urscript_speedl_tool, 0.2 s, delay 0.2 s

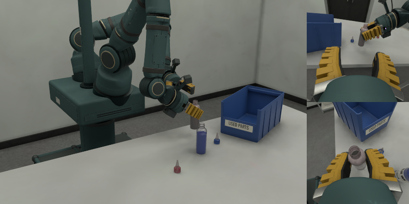R 140 485 1213, 75 57 34, 41 0 -91, 29. L 107 468 1384, 34 14 -93, -94 -1 -35, 63. Camera 584, 0 35 94, 100 1 0

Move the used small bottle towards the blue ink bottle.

speedl(in_tool([-0.002, 0.001, 0.001, 0.00, 0.00, 0.00]), a=5) # right
rq_move(244) # right
speedl(in_tool([0.002, 0.016, 0.033, -0.04, -0.01, 0.02]), a=5) # left
rq_move(74) # left
